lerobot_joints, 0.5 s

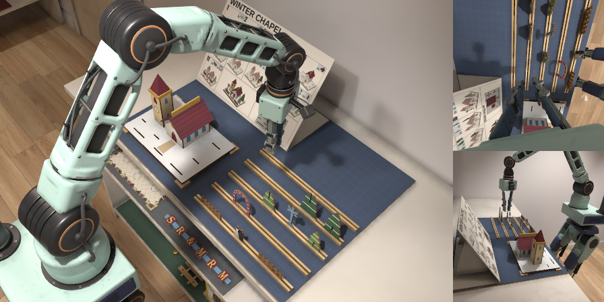R joints -6 34 -14 92 9 56 60, 561 -35 1005, 0 0 -100, -94 -33 0, 22. Torso joints 399. Base. Camera -45 -543 1914, 42 48 -77, 75 -66 0
{"j1.pos": -6.1, "j2.pos": 33.9, "j3.pos": -13.8, "j4.pos": 91.5, "j5.pos": 9.2, "j6.pos": 55.9, "j7.pos": 59.9, "grip.pos": 16, "t1.pos": 399.4, "forward.pos": 0.0, "left.pos": 0.0, "turn_left.pos": 0.0}

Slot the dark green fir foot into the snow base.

{"j1.pos": 3.1, "j2.pos": 39.8, "j3.pos": -17.1, "j4.pos": 88.1, "j5.pos": 13.5, "j6.pos": 54.3, "j7.pos": 60.6, "grip.pos": 16, "t1.pos": 399.4, "forward.pos": -0.1, "left.pos": 0.1, "turn_left.pos": 0.0}
